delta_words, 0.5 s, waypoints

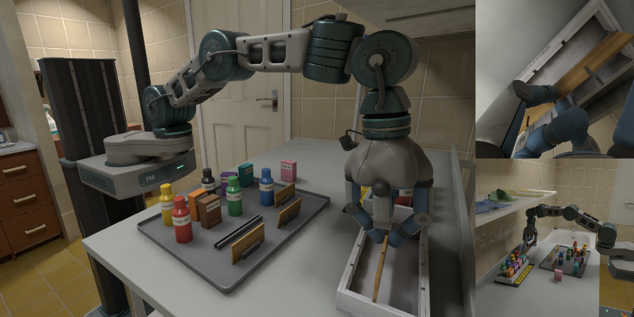R 218 247 340, 8 100 -6, 81 -10 -57, 0, tips 0 -8 157, 126 0 136, 0 11 158, 24 0 99. Base. Camera 315, -2 30 95, 100 6 0

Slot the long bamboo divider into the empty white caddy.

R down 22 away 1 open 1t500503499i501500500m500496498r500500500 B501500500
